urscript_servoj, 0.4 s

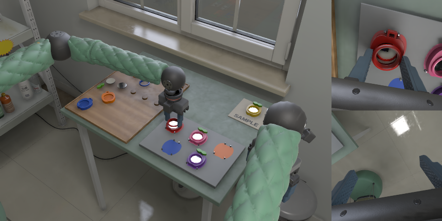R joints 109 65 -95 93 99 -102 28, 774 -525 269, 0 0 -100, 0 -100 0, 110. L joints 89 23 -90 87 88 -89 82, 841 -22 51, 0 0 -100, 30 -95 0, 49. Torso joints 517. Camera 274 -820 995, 41 62 -67, 82 -57 -2
servoj([1.9111, 1.1381, -1.6502, 1.6181, 1.7201, -1.7873, 0.4910]) # right
rq_move(0) # right
servoj([1.5463, 0.3945, -1.5723, 1.5218, 1.5413, -1.5535, 1.4299]) # left
rq_move(142) # left
set_torso([0.517])

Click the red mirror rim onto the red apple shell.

servoj([1.5357, 0.3947, -1.5754, 1.5211, 1.5325, -1.5462, 1.4296]) # left
rq_move(151) # left
